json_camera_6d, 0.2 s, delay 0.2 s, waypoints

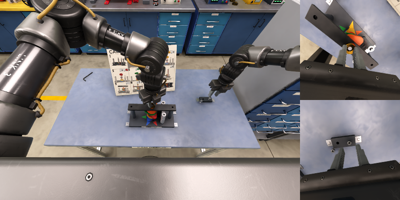R 404 -35 739, 0 54 84, 100 -7 4, 31. L 11 20 582, 0 53 85, 87 -41 26, 18. Base. Head 0 57. Camera 1523, 0 -54 -84
{"right": {"position": [0.404, -0.035, 0.739], "rotation": [-0.085, -0.840, 0.536, 0.996, -0.073, 0.044], "gripper": 0.031}, "left": {"position": [0.011, 0.020, 0.582], "rotation": [-0.486, -0.744, 0.459, 0.874, -0.412, 0.256], "gripper": 0.018}, "base": [0.000, 0.000, 0.000], "head": [0.002, 1.000]}

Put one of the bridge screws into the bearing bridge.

{"right": {"position": [0.405, -0.037, 0.743], "rotation": [-0.079, -0.838, 0.540, 0.997, -0.067, 0.042], "gripper": 0.031}, "left": {"position": [0.009, 0.022, 0.582], "rotation": [-0.495, -0.733, 0.467, 0.869, -0.415, 0.269], "gripper": 0.018}, "base": [0.000, 0.000, -0.001], "head": [0.003, 1.000]}
